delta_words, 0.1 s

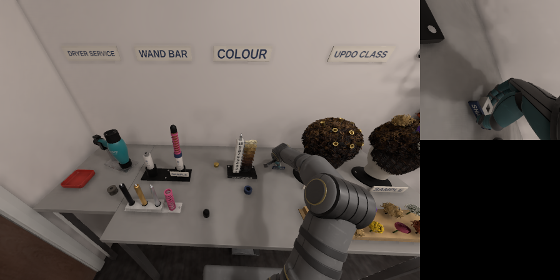R 374 558 555, 41 91 -2, 5 0 100, 29, tips 12 18 104, 17 59 105, 3 60 105. Base. Camera 577, 0 58 82, 100 0 0

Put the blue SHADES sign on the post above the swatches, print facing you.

R left 1 up 29 tipaway 0 close 15t502515496i500489497m500495498 B500500500
